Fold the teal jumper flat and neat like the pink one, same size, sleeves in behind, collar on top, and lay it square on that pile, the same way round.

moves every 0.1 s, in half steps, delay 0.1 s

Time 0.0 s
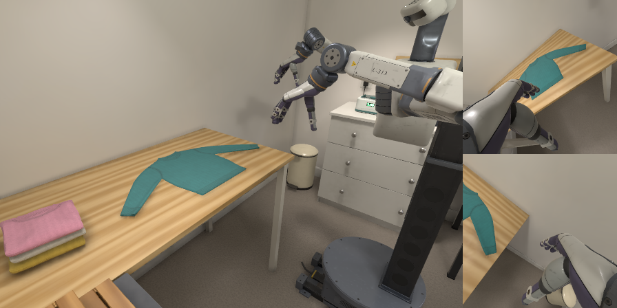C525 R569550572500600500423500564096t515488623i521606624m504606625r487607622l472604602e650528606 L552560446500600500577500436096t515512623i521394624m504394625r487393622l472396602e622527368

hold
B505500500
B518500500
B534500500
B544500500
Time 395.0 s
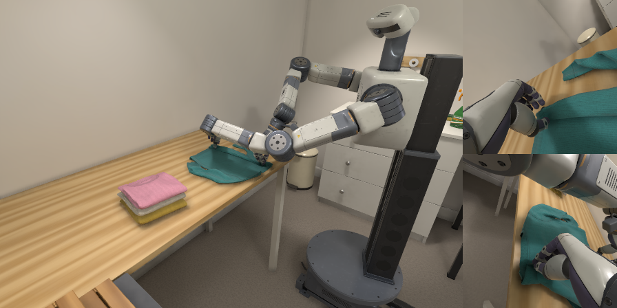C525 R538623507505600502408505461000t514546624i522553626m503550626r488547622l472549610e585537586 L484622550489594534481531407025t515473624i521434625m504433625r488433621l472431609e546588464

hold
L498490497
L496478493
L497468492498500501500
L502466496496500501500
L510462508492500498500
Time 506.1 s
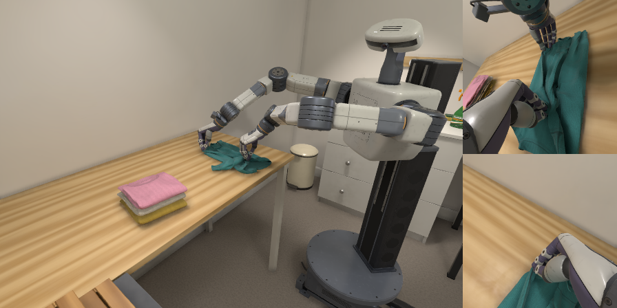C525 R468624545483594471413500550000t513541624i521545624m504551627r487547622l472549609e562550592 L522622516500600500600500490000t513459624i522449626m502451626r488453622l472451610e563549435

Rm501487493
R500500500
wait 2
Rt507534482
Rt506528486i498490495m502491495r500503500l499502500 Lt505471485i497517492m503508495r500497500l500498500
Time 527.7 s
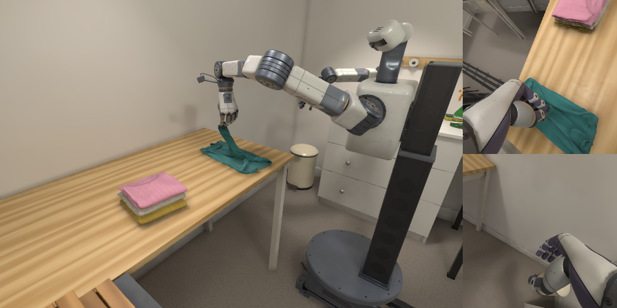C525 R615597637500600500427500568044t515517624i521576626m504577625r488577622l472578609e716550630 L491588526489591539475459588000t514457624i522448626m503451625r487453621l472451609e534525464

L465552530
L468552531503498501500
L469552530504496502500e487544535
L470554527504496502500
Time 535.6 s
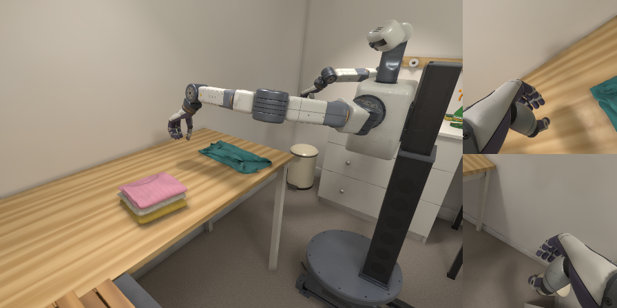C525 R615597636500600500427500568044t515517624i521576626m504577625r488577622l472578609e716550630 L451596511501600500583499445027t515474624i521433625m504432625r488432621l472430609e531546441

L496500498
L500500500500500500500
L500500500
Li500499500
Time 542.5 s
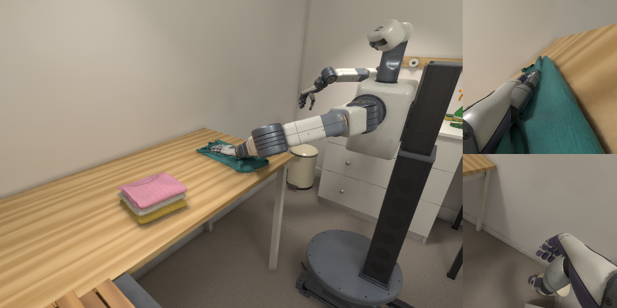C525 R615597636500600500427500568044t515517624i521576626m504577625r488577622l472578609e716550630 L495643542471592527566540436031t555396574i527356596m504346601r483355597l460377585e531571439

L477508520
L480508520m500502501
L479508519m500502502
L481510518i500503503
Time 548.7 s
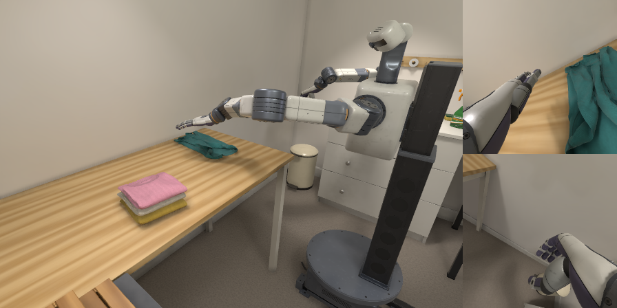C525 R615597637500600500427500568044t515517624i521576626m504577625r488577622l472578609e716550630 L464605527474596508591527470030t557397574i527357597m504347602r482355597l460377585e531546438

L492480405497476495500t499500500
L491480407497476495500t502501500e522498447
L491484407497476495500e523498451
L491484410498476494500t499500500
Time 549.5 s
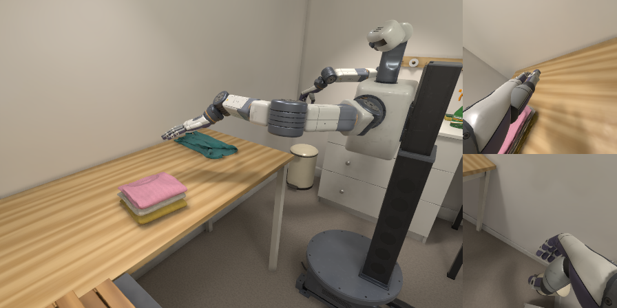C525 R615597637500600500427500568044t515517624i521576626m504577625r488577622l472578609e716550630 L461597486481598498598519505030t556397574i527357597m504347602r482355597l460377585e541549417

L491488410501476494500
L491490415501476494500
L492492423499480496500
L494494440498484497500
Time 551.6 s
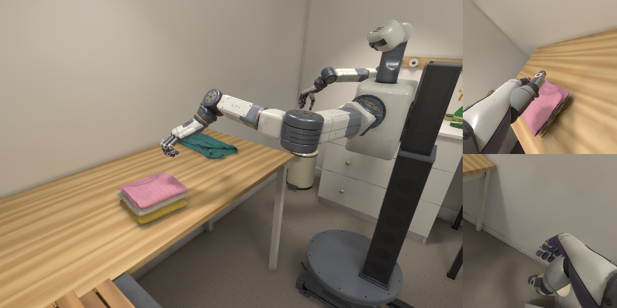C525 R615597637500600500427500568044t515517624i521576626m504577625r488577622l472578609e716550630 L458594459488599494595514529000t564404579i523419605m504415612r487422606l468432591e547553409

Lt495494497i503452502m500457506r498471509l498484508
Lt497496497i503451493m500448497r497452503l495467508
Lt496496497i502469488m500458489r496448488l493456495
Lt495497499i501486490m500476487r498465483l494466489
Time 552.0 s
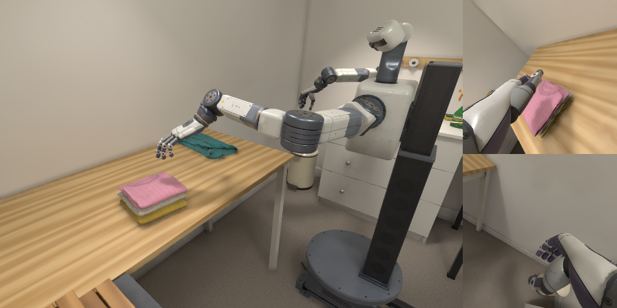C525 R615597637500600500427500568044t515517624i521576626m504577625r488577622l472578609e716550630 L458594459488599494595514529022t560399576i526364604m504360613r484372611l464398599e547553409

Li501493493m500489491l497483490
Lm500493493r500494494l499494495
L502502499l499496496
L508508504499500503500i500499499
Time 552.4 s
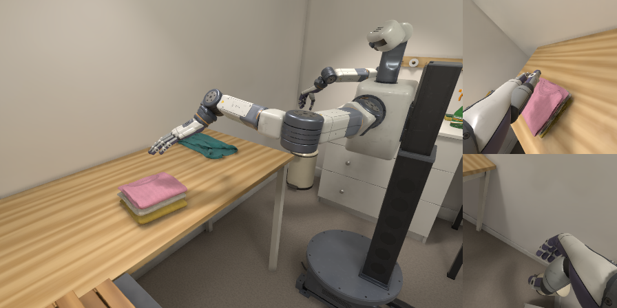C525 R615597637500600500427500568044t515517624i521576626m504577625r488577622l472578609e716550630 L458594459488599494595514529030t556397575i527357597m504347603r483356597l460379587e547553409

L517518511499498506500t500499499l500498498
L527528516500498507500
L532536520498498508500
L535546520498498511500t501500500
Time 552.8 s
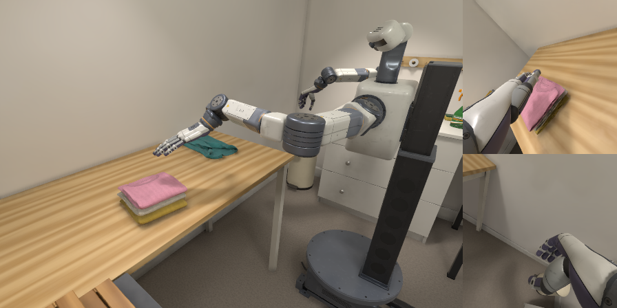C525 R615597637500600500427500568044t515517624i521576626m504577625r488577622l472578609e716550630 L463599462483598493593519530029t556396574i527357597m504347602r483355597l460377585e548555408

L536552522498496511500t501500500
L536558522496496512500
L533558521497498514500t501500500
L528560517498498511500t499500500
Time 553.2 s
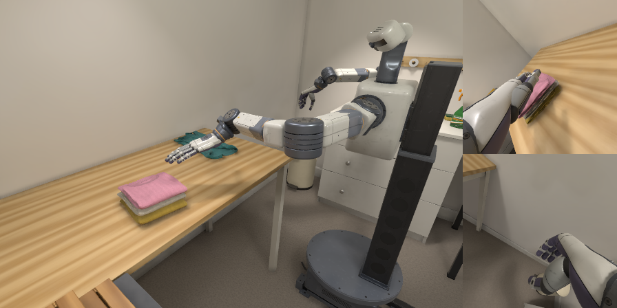C525 R615597637500600500427500568044t515517624i521576626m504577625r488577622l472578609e716550630 L471611466473596490590529532030t557396574i527357597m504347602r483355597l460377585e548557408

L526560514498496511500
L523562513497496509500t499500500
L520566513497496509500t501500500
Re500500500 L513562508497496507500t498499500e483518521
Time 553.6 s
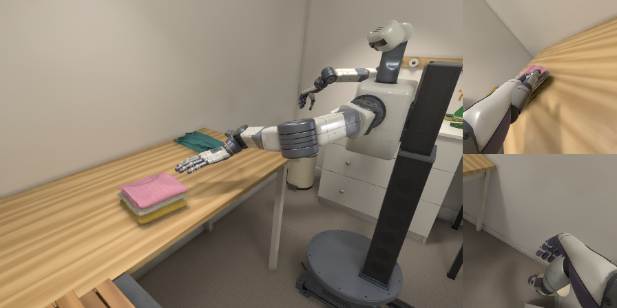C525 R615597637500600500427500568044t515517624i521576626m504577625r488577622l472578609e716550630 L475625469466593487587537534030t557397574i527357597m504347602r483355597l460377585e544559412

L506554501498498504500t499499500e488518518
L496542493
L489530491
L493518493500500500500t501501500
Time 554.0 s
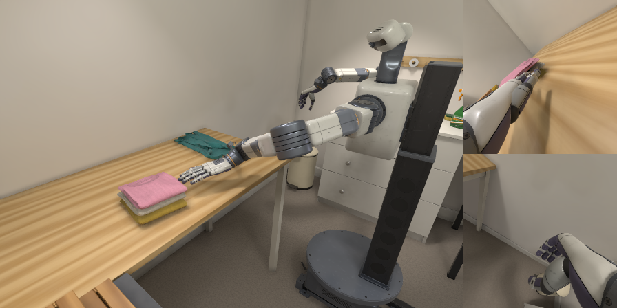C525 R615597636500600500427500568044t515517624i521576626m504577625r488577622l472578609e716550630 L475634468464592486586538534029t556396574i527357597m504347602r483355597l460377585e542562415

Lt501500500
Lt499500500
Lt499500500
hold
L498500497
L494500494
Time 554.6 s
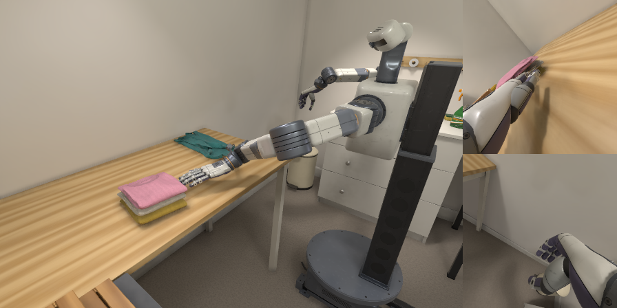C525 R615597637500600500427500568044t515517624i521576626m504577625r488577622l472578609e716550630 L475635468464592485586539534030t555396574i527357597m504347602r483355597l460377585e542562415

L491500494
L490500492
L488498489
L487498487
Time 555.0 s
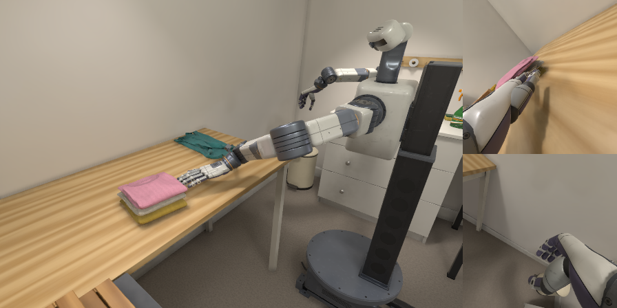C525 R615597637500600500427500568044t515517624i521576626m504577625r488577622l472578609e716550630 L473635466464592486586539534030t555396574i527357597m504347602r483355597l460377585e542562414

L485500488
L486500490
L487500487
L487500487
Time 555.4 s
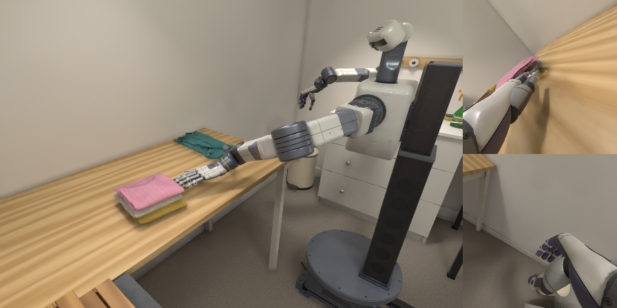C525 R615597637500600500427500568044t515517624i521576626m504577625r488577622l472578609e716550630 L470635464464592485586539534030t555396574i527357597m504347602r483355597l460377585e543562413

L488500489m500499499
L489500491501500502500
L490500492
L493500493
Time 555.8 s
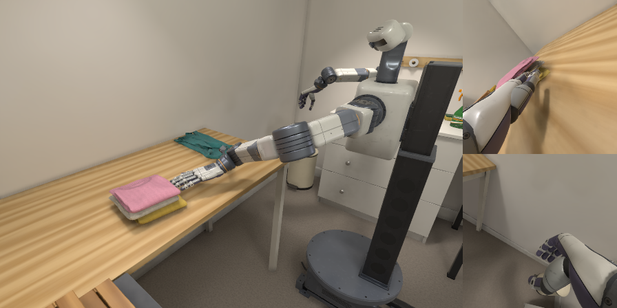C525 R615597637500600500427500568044t515517624i521576626m504577625r488577622l472578609e716550630 L467635462464592486585539534030t555396574i527357597m505347602r483355597l460377585e544562413

hold
hold
Lm499500500
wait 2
L499506503498496501500
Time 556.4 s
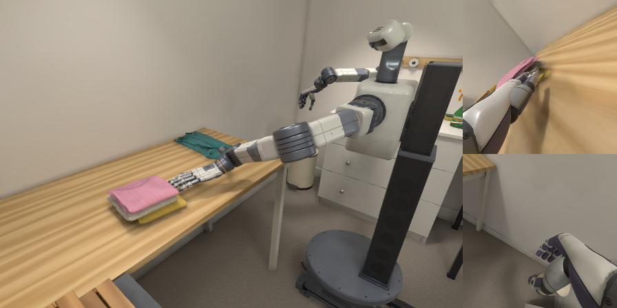C525 R615597637500600500427500568044t515517624i521576626m504577625r488577622l472578609e716550630 L466635461463592486585539534030t555396574i527357597m504346602r483355597l460377585e544562412

L499510506498492504500
L498512508496492505500
L499512506496492505500
L501508504498494504500
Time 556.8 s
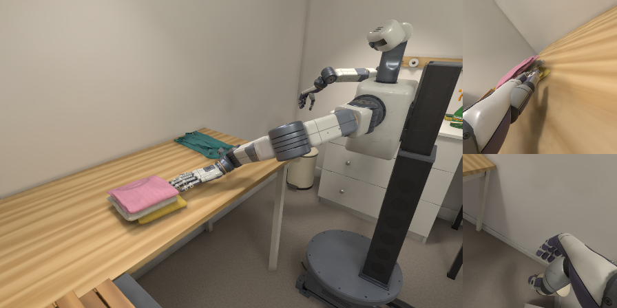C525 R615597637500600500427500568044t515517624i521576626m504577625r488577622l472578609e716550630 L466637462461590481582543538030t555396574i527357597m504346602r483355597l460377585e540563417

hold
hold
hold
L500502500
L500508500
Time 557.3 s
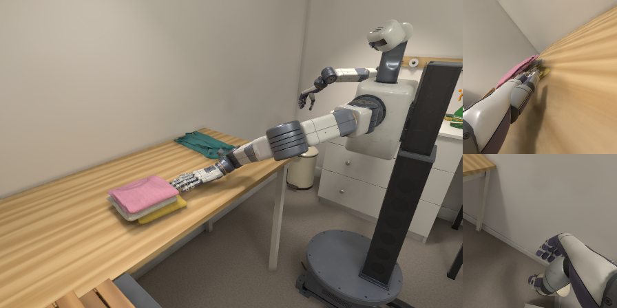C525 R615597637500600500427500568044t515517624i521576626m504577625r488577622l472578609e716550630 L466637462461590481581544539030t555396574i527357597m504346602r483355597l460377585e540563418

L500514500
L500514500
L500516500r500501501
L500516500m501502502r500501502
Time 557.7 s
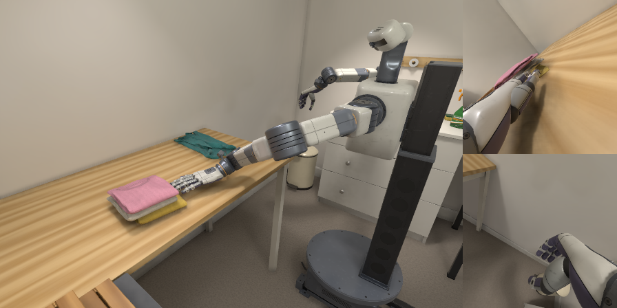C525 R615597637500600500427500568044t515517624i521576626m504577625r488577622l472578609e716550630 L466639462460589480581545539032t555396574i527355594m504344599r482354595l460377585e539564419

L500514500i500502503m501503503r500501502
L502514499i500503504m501504505r500503503
Lm501504505r500503503
L502514499i501503504r500504505
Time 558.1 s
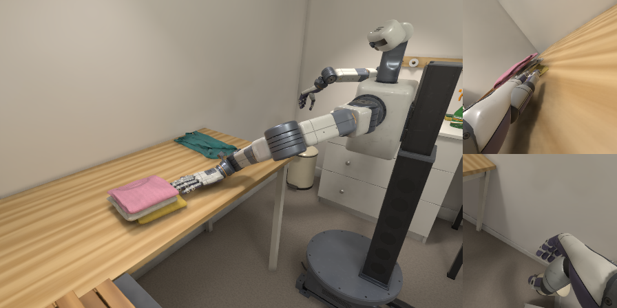C525 R615597637500600500427500568044t515517624i521576626m504577625r488577622l472578609e716550630 L466640462459589480580546539033t555396574i526354594m504344598r482353594l460377585e539564419

L500516500i501504504m501506507r500503504
L500516500i501504505r500504505
L502516499m501507508r500506507
L502516499i501507508m501508509
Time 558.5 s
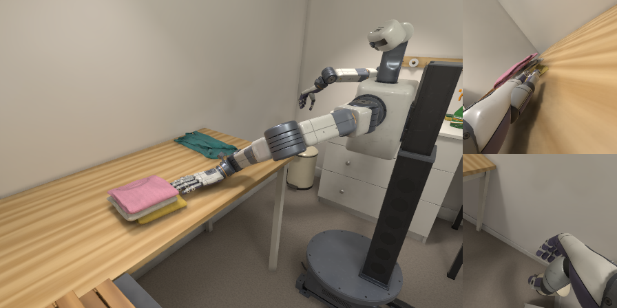C525 R615597637500600500427500568044t515517624i521576626m504577625r488577622l472578609e716550630 L466640462458588480580547539033t555396574i527354593m504344598r482352594l460377585e539565420

Lr500507508
Li500508508m501509510r500507508
Lr500507508
L503518501i500508508r500507508
L507518503m501509509r500507508
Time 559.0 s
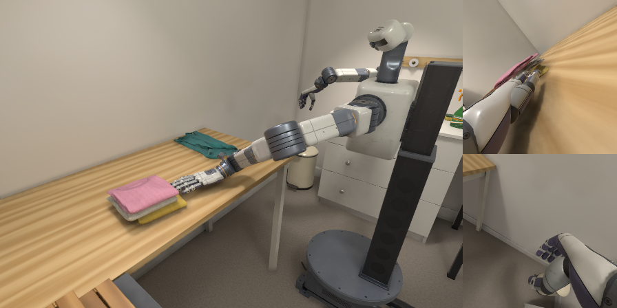C525 R615597637500600500427500568044t515517624i521576626m504577625r488577622l472578609e716550630 L466640462458588479579547539031t555396574i527355595m504345600r483354596l460377585e539565420

L512520507m501509509r499507508
L516520509i500507508m501509510
L520518513i500508508r499507507
L522518514i500508509r500507507
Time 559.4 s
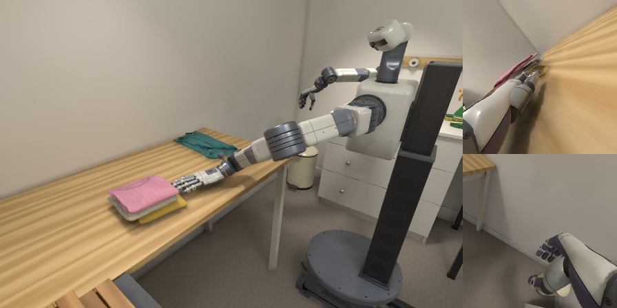C525 R615597637500600500427500568044t515517624i521576626m504577625r488577622l472578609e716550630 L467640463458588479579547539031t555396574i527357597m504344599r482353595l460377585e539565420

L519516514i500503503r500507508
L519516514504500492500i500496497m501513513r501510510
L519516514i500494494m501514514r501510511
L518518512i500495494m501514514
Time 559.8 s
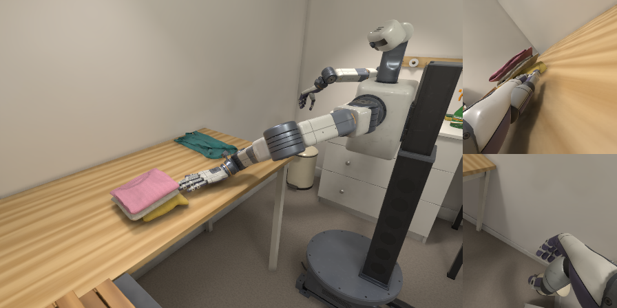C525 R615597637500600500427500568044t515517624i521576626m504577625r488577622l472578609e716550630 L471640466458588479579547539029t555396574i527360601m504344599r482355597l460377585e538565421

L517516511m501513514r501507507
L516514509m500512512r501505505
L516512509m500510510r500496496
L516510509m499503503r500493493
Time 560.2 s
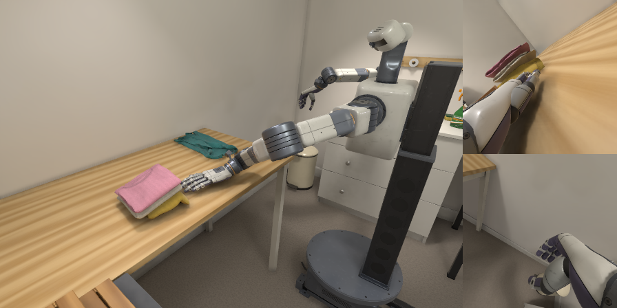C525 R615597637500600500427500568044t515517624i521576626m504577625r488577622l472578609e716550630 L475642469459589480580545539025t555396574i527357597m505355611r483363606l460377585e537566422

L518506512r500493493
L516508513m499499499r500496496
L516508513m499500499
L516508513m500500499r500500499
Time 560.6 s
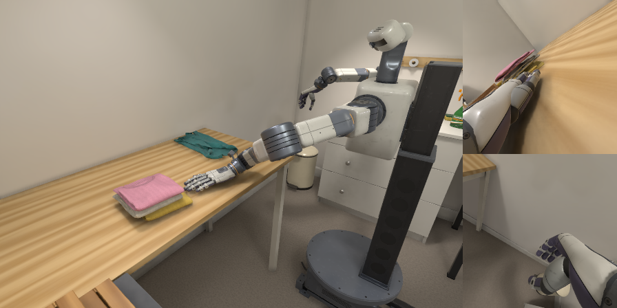C525 R615597637500600500427500568044t515517624i521576626m504577625r488577622l472578609e716550630 L478643471460590481581544539028t555396574i527357597m504351607r483355598l460377585e537567423

L518508512m500499498r500500499
L517510511m500498498r500500499
L515510512m500498499
L516510513
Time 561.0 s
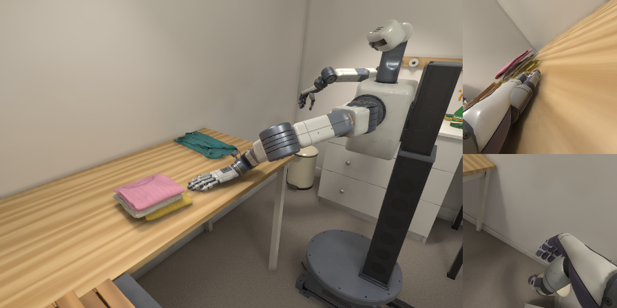C525 R615597637500600500427500568044t515517624i521576626m504577625r488577622l472578609e716550630 L482645474461590481581544539030t555396574i527357596m504347602r483355597l460377585e536568425

L516512513i500499500r500501502
L517512511499498498500t502501500m501503503r500501502
L517512511i500502502m501504504
L518512512t503501501i500502503m500503503
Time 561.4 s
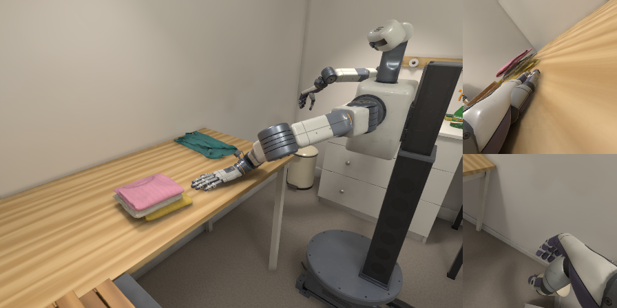C525 R615597637500600500427500568044t515517624i521576626m504577625r488577622l472578609e716550630 L485645477460590480580544540031t555396574i527355595m504345601r483354596l460377585e535569427

L518514512t504501501m500502502
L518514512t501501501m500503502
L518512512t498500501i500502502m500503503
L518514512
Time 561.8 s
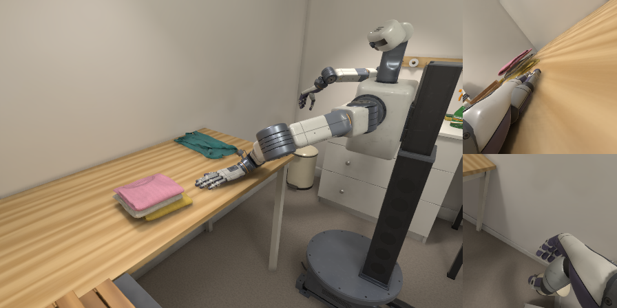C525 R615597637500600500427500568044t515517624i521576626m504577625r488577622l472578609e716550630 L489645479460590480580545540031t557396574i527355596m504346600r482354596l460377585e534570429

L517514511t499500502i500502502m500503503
L518514512t499500502i500503503m500503504r499502503
L518514512t500501501i500502501m500503504
L518514512t501501501i500503502m500503504r500503503
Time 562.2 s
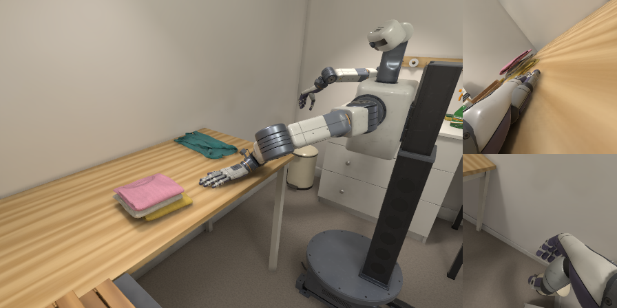C525 R615597637500600500427500568044t515517624i521576626m504577625r488577622l472578609e716550630 L492645482459589480580545541030t554396575i526356597m504346601r482354597l460377585e533571431

L517514511t502501501i500501501r500505505
L517514511i500503502r501504504
L516514509i501502500r500503502
L512514507i501502501m500503504
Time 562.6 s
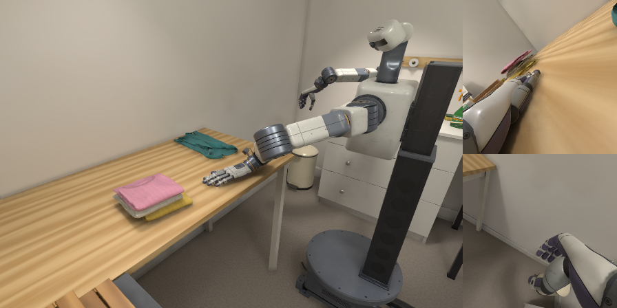C525 R615597637500600500427500568044t515517624i521576626m504577625r488577622l472578609e716550630 L495645484459589480579545540030t555396575i526356597m504346601r482355597l460377585e533572433

L508514504t502501500i501500498r500502502
Li501502500m500504504r501503503
Li501500498m500503504
Li500501501m500504504
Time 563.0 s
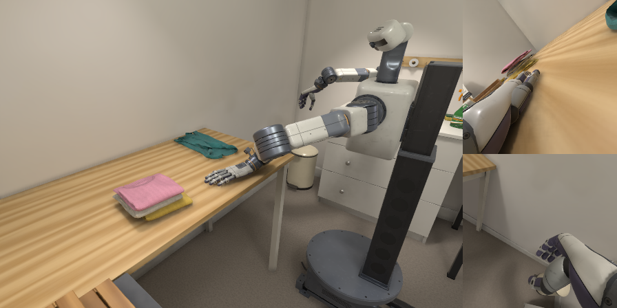C525 R615597636500600500427500568044t515517624i521576626m504577625r488577622l472578609e716550630 L496645485460589480580545540030t554395574i527357595m504346601r482355596l460377585e532572434

L501514502499500496500t503502501m500504505
Li499499501m500503503
Li499501502m500504505r501505506
L500508500t502501501i499501503m500504504
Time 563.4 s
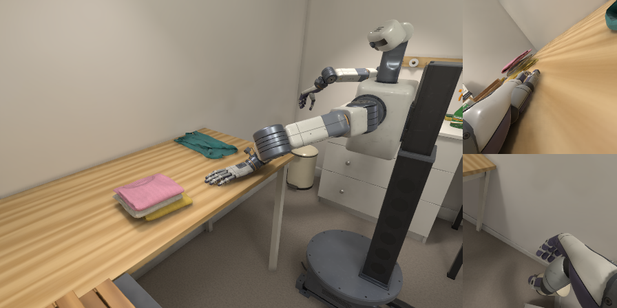C525 R615597636500600500427500568044t515517624i521576626m504577625r488577622l472578609e716550630 L496645485460589480580545541031t555396574i527355594m504345601r482355596l460377585e532572434

L500496500500502493500t501501501i500500501r500504505
L497482499t502501501i500501502r500504505
L493464497503500493500t500500501m501505504
L492450496503500491500t499499500m501502501r501500501
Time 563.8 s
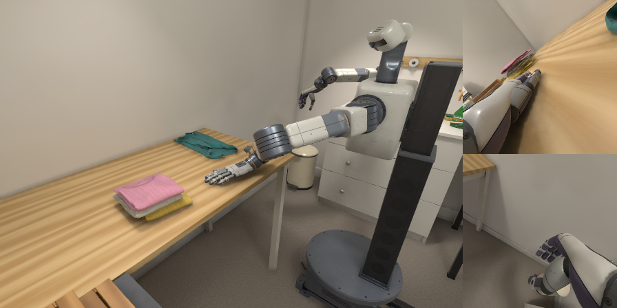C525 R615597637500600500427500568044t515517624i521576626m504577625r488577622l472578609e716550630 L496643485462591481581542540030t557397575i527356597m504349604r482358601l460377585e533570431

L491440494504500488500m500498498r500497497
L490436492504500488500t499499499m500498498
L486436490507502488500t501500499m500498499r500498497
L486440490507502488500t501500500m500498499e517472465
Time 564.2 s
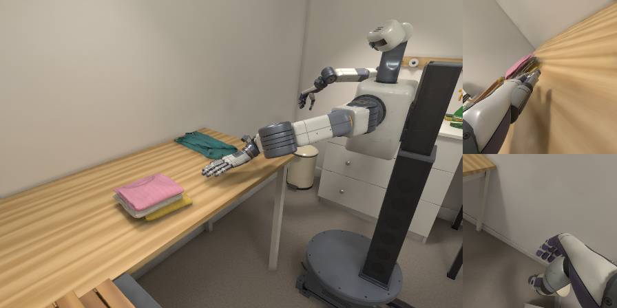C525 R615597637500600500427500568044t515517624i521576626m504577625r488577622l472578609e716550630 L494630484470594484584534541029t556396575i527357597m505349603r482356599l460377585e537564423

L485446488507502488500t499500500e516474470
L486454490505502489500t499500500
L489464491502500492500t498499500m500500499
L493476493501500494500m500499498
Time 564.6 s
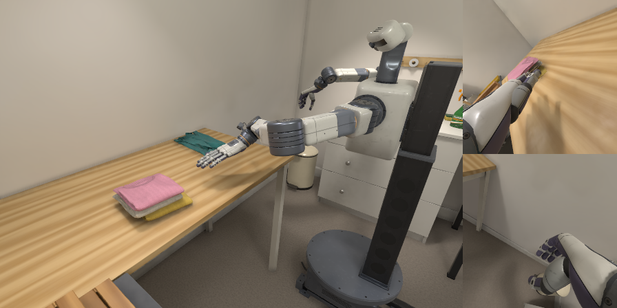C525 R615597637500600500427500568044t515517624i521576626m504577625r488577622l472578609e716550630 L492619482478597489588525541030t556397574i527357597m505346602r483355597l460377585e540560417

Lm500500499
Lt501500500
Lm500501501
Lt499500500
L500500500
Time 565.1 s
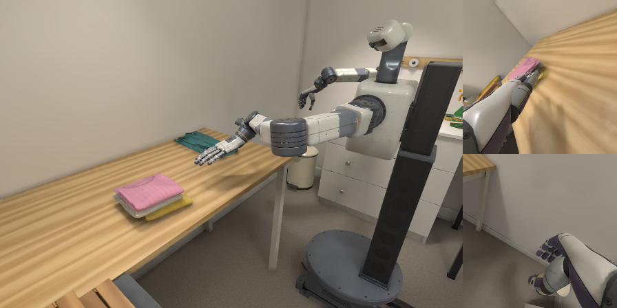C525 R615597637500600500427500568044t515517624i521576626m504577625r488577622l472578609e716550630 L491617481480597489588523541030t556396574i527357597m505347602r483355597l460377585e541560417

L498502501t499500500
L492512496499500503500t501500500
L486526490499502506500
L478538481497504509500
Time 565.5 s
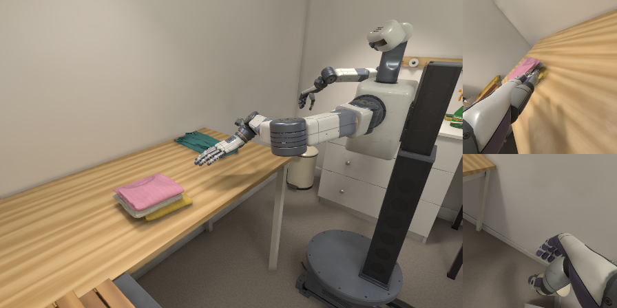C525 R615597637500600500427500568044t515517624i521576626m504577625r488577622l472578609e716550630 L490618480478597489588525541029t555396574i527357597m505347602r483355597l460377585e541561417

L470546477496506512500
L463550469496508515500t501500500
L458548465497508517500
L456540462496504512500
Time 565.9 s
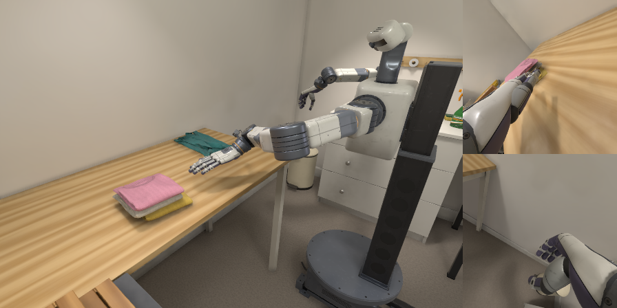C525 R615597637500600500427500568044t515517624i521576626m504577625r488577622l472578609e716550630 L483628475469594487587534536030t557396574i527357597m505347602r483355597l460377585e542564414

L457532464t499500500
L463522469499500503500
L470514477499500503500t498499500
L483508485
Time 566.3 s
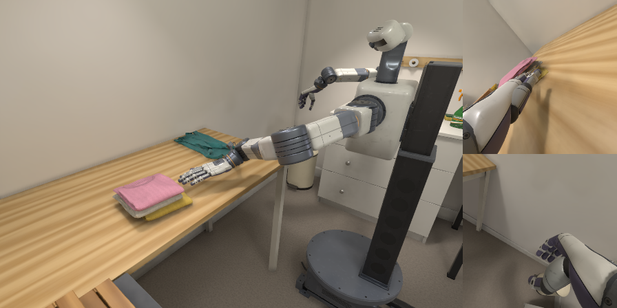C525 R615597637500600500427500568044t515517624i521576626m504577625r488577622l472578609e716550630 L474634468465592486586538534030t557397574i527357597m505347602r483355597l460377585e543565413

L494502494501500502500
Lt499500500
hold
L500500500
